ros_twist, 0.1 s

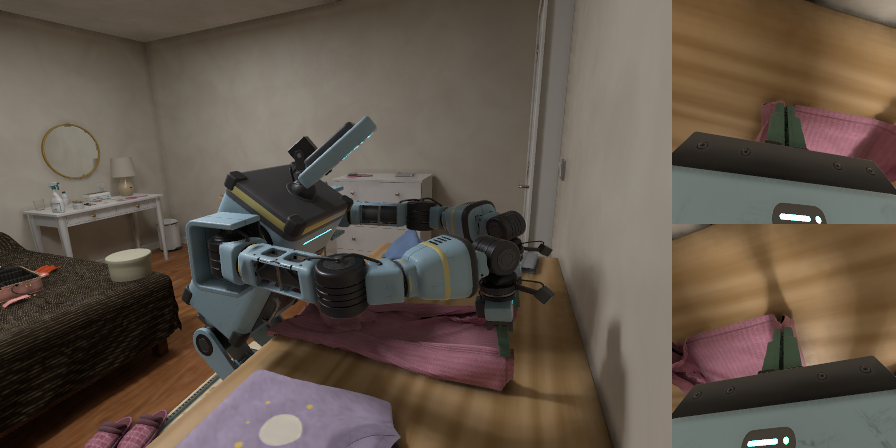R 680 -135 883, 15 5 -99, 1 -100 -5, 2. L 698 113 882, 17 6 -98, 1 -100 -6, 2. Base. Camera 679 -903 1333, -43 87 -24, 90 43 -4

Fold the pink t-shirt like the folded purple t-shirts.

right_twist: {linear: {x: 0.006, y: -0.024, z: -0.005}, angular: {x: 0.19, y: 0.05, z: 0.04}}
right_gripper: {position: 0.000}
left_twist: {linear: {x: -0.002, y: -0.085, z: -0.052}, angular: {x: 0.11, y: -0.07, z: 0.00}}
left_gripper: {position: 0.005}
cmd_vel: {linear: {x: 0.000, y: 0.000}, angular: {z: 0.00}}
